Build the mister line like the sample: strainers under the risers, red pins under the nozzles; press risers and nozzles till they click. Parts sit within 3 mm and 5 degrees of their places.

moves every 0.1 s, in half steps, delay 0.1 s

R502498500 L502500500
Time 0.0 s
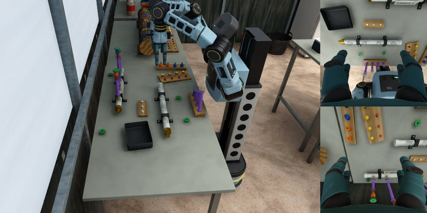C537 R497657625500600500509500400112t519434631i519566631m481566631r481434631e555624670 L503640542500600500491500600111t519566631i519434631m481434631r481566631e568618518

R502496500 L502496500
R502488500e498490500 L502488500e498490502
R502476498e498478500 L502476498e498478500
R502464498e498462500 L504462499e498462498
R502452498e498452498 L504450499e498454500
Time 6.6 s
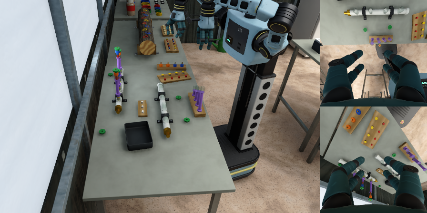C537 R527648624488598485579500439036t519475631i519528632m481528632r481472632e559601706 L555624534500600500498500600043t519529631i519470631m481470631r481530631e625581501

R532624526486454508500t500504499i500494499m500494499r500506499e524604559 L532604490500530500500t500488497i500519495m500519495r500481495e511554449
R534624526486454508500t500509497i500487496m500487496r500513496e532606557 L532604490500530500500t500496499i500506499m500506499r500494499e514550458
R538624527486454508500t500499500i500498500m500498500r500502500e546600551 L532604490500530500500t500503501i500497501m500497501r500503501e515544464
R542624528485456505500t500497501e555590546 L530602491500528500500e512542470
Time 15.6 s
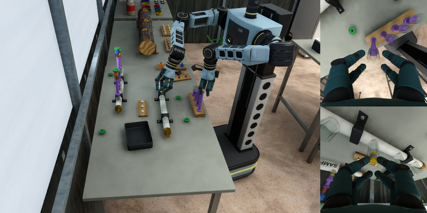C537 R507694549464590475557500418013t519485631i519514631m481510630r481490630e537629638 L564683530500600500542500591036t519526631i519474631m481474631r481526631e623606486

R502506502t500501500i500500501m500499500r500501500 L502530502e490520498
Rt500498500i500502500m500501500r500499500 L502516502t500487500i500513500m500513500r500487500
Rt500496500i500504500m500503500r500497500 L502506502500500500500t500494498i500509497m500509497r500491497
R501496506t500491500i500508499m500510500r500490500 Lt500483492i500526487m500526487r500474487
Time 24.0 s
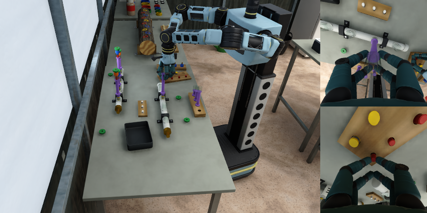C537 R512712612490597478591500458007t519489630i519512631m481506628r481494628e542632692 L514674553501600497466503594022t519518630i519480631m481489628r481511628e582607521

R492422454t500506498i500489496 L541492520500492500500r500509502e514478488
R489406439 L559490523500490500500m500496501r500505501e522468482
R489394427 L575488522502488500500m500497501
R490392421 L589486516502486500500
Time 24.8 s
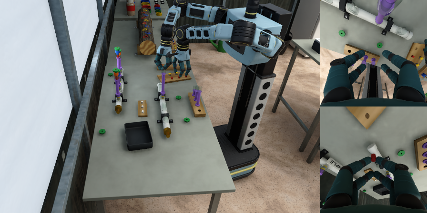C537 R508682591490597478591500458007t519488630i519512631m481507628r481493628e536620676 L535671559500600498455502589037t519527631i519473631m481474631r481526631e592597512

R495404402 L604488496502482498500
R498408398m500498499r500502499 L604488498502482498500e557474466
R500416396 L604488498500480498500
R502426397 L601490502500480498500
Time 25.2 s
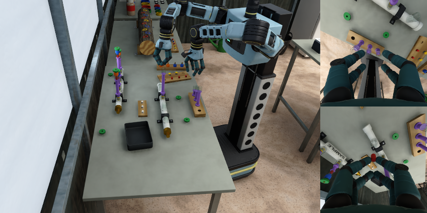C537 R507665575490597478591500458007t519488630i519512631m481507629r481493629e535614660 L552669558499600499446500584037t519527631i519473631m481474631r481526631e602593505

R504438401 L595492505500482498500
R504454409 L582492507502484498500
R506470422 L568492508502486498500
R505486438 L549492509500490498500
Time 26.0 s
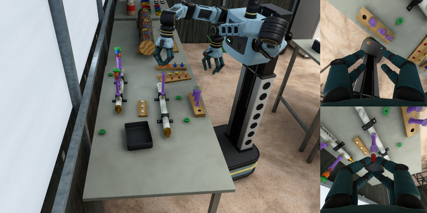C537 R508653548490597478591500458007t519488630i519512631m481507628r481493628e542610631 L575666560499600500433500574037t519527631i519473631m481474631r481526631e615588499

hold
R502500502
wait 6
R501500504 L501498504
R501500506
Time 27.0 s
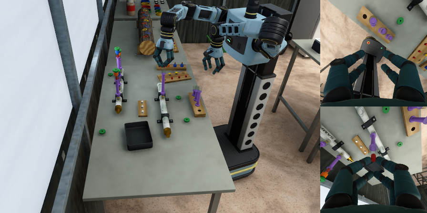C537 R508654547490597478591500458007t519488630i519512631m481507628r481493628e543611630 L575666560499600500433500574037t519527631i519473631m481474631r481526631e615588499

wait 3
R504498503 L502500502
hold
R502500502
R502506502
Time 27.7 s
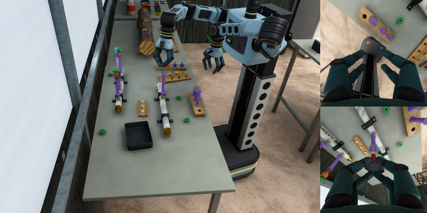C537 R508654548490597478591500458007t519488630i519512631m481507628r481493628e542611630 L575666560499600500433500574037t519527631i519473631m481474631r481526631e615588499

R502512500
R502516500
R502516502
R502512502
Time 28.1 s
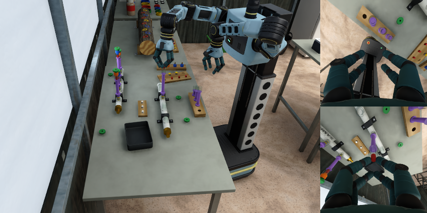C537 R508656547490597478591500458007t519488630i519512631m481507628r481493628e542611630 L575666560499600500433500574037t519527631i519473631m481474631r481526631e615588499

R502508502t500503499i500495498m500499499r500501499
Rt500499500i500499500m500499500r500499500
R504502503t500498500i500502500m500502500r500498500
Rt500496500i500504500m500504500r500496500
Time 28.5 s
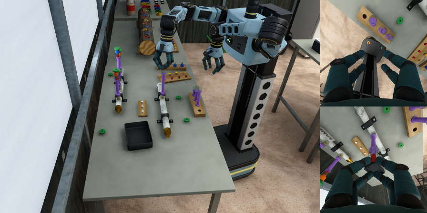C537 R507657547490597478591500458009t519488631i519512631m481507628r481493628e542612630 L575666560499600500433500574037t519527631i519473631m481474631r481526631e615588499

R503498509t500493500i500508500m500509501r500492501
R501492516500498500500m500510502r500491502
R502488535502496498500m500508502r500492502
R502486557507494497500m500506502r500494502
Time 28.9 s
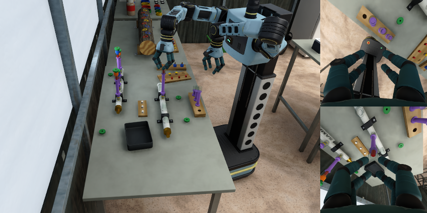C537 R508657548490597478591500458022t519481631i519519631m481514629r481486629e541612632 L575666560499600500433500574037t519527631i519473631m481474631r481526631e615588499

R503490584509490496500t500498500i500503500m500506501r500494501
R503496606511488496500
R503506620511486494500
R503516629513486494500t500499500
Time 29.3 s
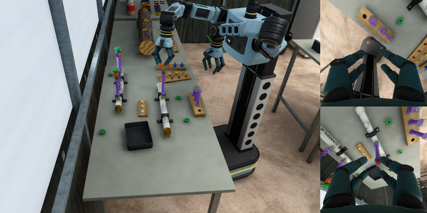C537 R508656560492598481593500462027t519479631i519522631m481521631r481479631e538611642 L575666560499600500433499574037t519527631i519473631m481474631r481526631e615588499

R504528627515484495500
R504542625515484495500e495510595
R503556616515484495500
R505568609515486495500
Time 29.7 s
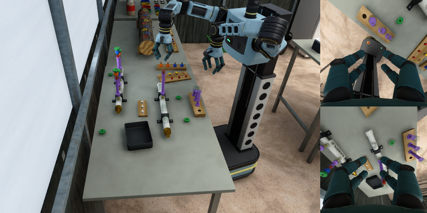C537 R508661583496599489596501472029t519478631i519523631m481522631r481478631e535612664 L575666560499600500433500574037t519527631i519473631m481474631r481526631e615588499

R505576594515486495500
R504580578515488497500
R504570558513490496500
R503556537509492497500
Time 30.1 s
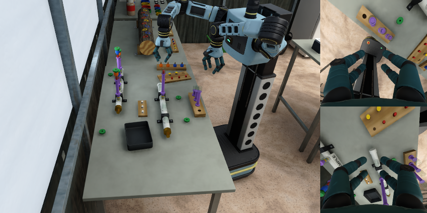C537 R508672598499600496598500478029t519478631i519523631m481522631r481478631e536616672 L575666560499600500433500574037t519527631i519473631m481474631r481526631e615588499

R502536521
hold
R503506505502498500500
hold
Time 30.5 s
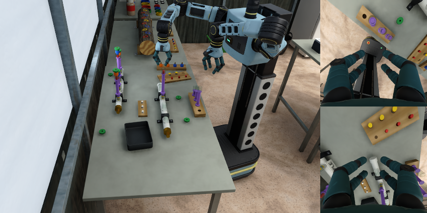C537 R508680603500600499598500482029t519478631i519523631m481522631r481478631e536619674 L575666560499600500433500574037t519527631i519473631m481474631r481526631e615588499

hold
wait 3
R502498498
R503498496
hold
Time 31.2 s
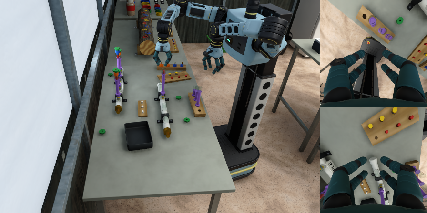C537 R508680603500600500598500483029t519478631i519523631m481522631r481478631e536619674 L575666560499600500433500574037t519527631i519473631m481474631r481526631e615588499

hold
hold
hold
B501503498
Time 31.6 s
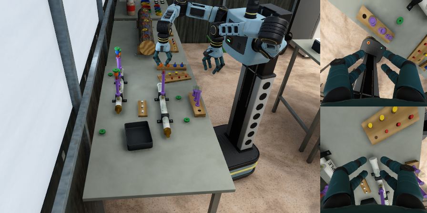C537 R508680602500600500598500483029t519478631i519523631m481522631r481478631e536619674 L575666560499600500433500574037t519527631i519473631m481474631r481526631e615588499

B503512493
B507524485
B510536477
B514546470
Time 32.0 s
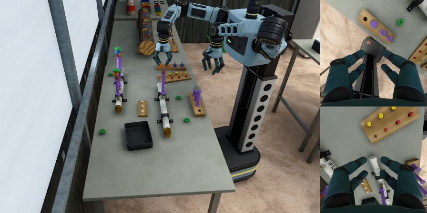C537 R509680600500600500598500479029t519478631i519523631m481522631r481478631e537619671 L574666556499600499435500576037t519527631i519473631m481474631r481526631e613589494

B516554466
B517558463
B518559461
B518558462
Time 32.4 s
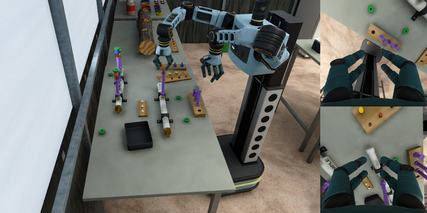C537 R509680588500600500595500469029t519478631i519523631m481522631r481478631e545619657 L569666537500600500443500582037t519527631i519473631m481474631r481526631e602589474

B516554465
B514547470
B511538475
B508527482
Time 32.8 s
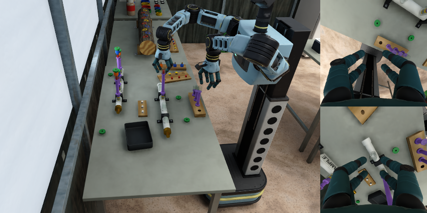C537 R509680577500600500592500460029t519478631i519523631m481522631r481478631e551619643 L563666521500600500452499588037t519527631i519473631m481474631r481526631e589588454

B504514491
hold
hold
hold
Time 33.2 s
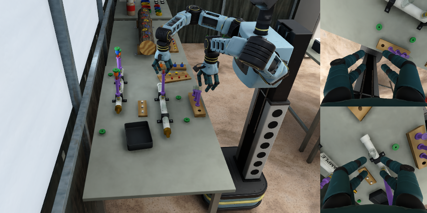C537 R508680576500600500591500458029t519478631i519523631m481522631r481478631e553619638 L561666518500600500454500589037t519527631i519473631m481474631r481526631e584588449

hold
hold
hold
hold
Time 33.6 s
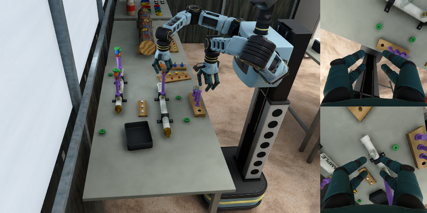C537 R508680576500600500591500458029t519478631i519523631m481522631r481478631e553619638 L561666518500600500454500589037t519527631i519473631m481474631r481526631e584588449

hold
R503500515500498500500
R503504529500496500500
R503520551500492500500
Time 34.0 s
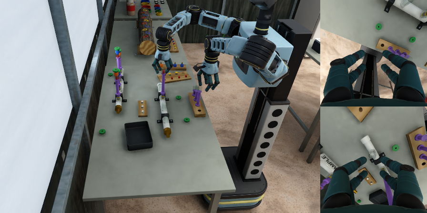C537 R508680577500600500591500458029t519478631i519523631m481522631r481478631e553619638 L562666518499600500454500589037t519527631i519473631m481474631r481526631e584588448

R503538572500490500500
R504558590500486500500
R504570602500484500500
R504576611500482500500
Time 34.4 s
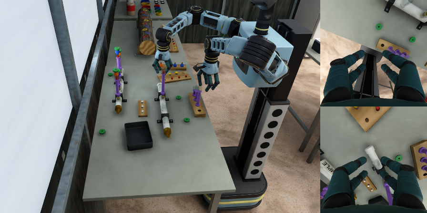C537 R508687589500600500593500464029t519478631i519523631m481522631r481478631e557622646 L562666518499600500454500589037t519527631i519473631m481474631r481526631e584588448

R504574614500482500500
R504566613502484500500
R505558607502484500500
R505550594502486500500
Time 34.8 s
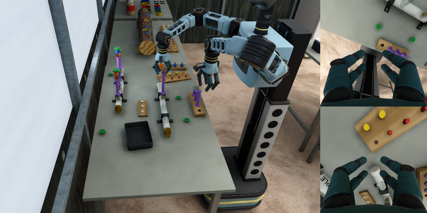C537 R508699608500600499597500474029t519478631i519523631m481522631r481478631e565627655 L562666518499600500454500589037t519527631i519473631m481474631r481526631e584588448

R504542580500488500500
R503536560500492502500
R503530541502494502500
R502524523502496500500
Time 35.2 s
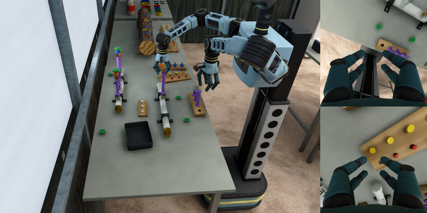C537 R509707621500600499598500480029t519478631i519523631m481522631r481478631e571630661 L562666518499600500454500589037t519527631i519473631m481474631r481526631e584588448

R502516511502496500500
R502510502500498500500e496498497
Re496496497
hold
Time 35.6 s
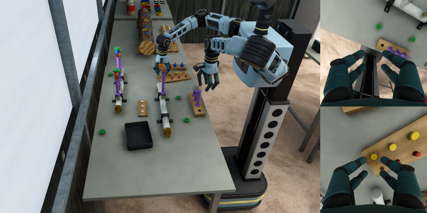C537 R509710624500600500598500482029t519478631i519523631m481522631r481478631e571631661 L561666518499600500454500589037t519527631i519473631m481474631r481526631e584588448

hold
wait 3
R502508498
R503518496
R503526496
